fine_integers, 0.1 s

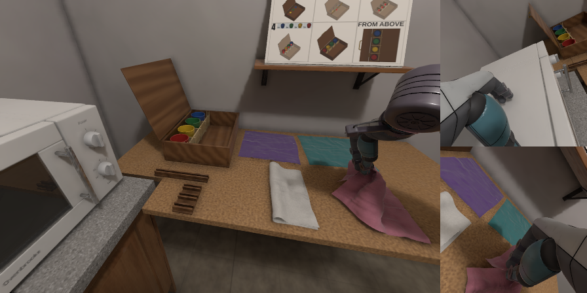R 548 -488 1025, -11 -27 -96, 92 -40 1, 0, tips 22 48 154, 30 65 155, 6 62 155. L 495 428 1213, 0 0 -100, -100 0 0, 119, tips 21 14 152, 30 -130 154, 6 -130 154. Base. Head -12 31. Camera 247 -18 1327, 84 -17 -52, -20 -98 0
54803,-48796,102473,24705,16131,-3630,0,2158,4757,15430,2978,6479,15522,599,6196,15522,49487,42767,121302,-22211,22208,17,11900,2137,1352,15194,2994,-12958,15361,578,-13010,15448,0,0,0,-2023,5492

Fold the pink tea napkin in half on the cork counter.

55401,-47600,102202,24410,15945,-4189,0,2321,6572,14842,2915,5425,15124,670,5569,15205,49483,42775,121299,-22215,22215,0,11900,2137,1352,15194,2994,-12958,15361,578,-13009,15449,11,-13,0,-2014,5504
